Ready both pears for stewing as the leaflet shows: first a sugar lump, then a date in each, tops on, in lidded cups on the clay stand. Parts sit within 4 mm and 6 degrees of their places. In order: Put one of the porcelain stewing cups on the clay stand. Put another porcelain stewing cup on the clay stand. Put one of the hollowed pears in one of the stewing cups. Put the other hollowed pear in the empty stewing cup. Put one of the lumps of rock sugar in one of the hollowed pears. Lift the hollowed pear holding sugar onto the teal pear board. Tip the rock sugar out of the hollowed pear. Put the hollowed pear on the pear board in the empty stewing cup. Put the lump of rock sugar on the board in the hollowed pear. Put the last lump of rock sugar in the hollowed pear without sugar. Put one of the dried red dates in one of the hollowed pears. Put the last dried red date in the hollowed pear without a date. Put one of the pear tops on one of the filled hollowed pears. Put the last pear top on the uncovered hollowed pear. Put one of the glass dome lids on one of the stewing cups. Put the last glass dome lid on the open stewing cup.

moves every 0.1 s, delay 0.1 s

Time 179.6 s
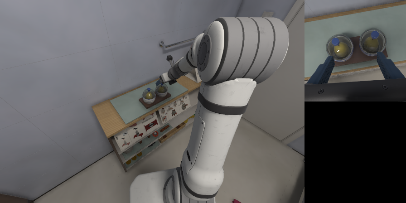C545 R520612408467577555586500551080e535520296

done
